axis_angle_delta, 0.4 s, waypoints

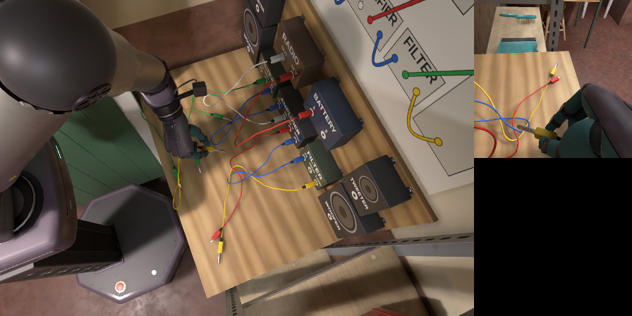R 452 25 167, 48 -8 -87, -45 -88 -16, 1, tips 17 35 124, 16 57 126, 6 45 63, -10 43 56, -22 42 51. Base. Camera 404 -233 892, 15 27 -95, 92 -38 4

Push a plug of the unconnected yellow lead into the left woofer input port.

position: 0.4 12.0 -0.1; rotation: 0.63 -0.17 0.75 17.7; gripper: 0.0; thumb: 0.2 1.1 -0.4; index: 0.2 -1.1 -0.4; middle: 0.0 0.0 -0.1; ring: 0.0 -0.1 0.0; little: 0.0 0.0 -0.1
base: 0.0 0.0 0.0
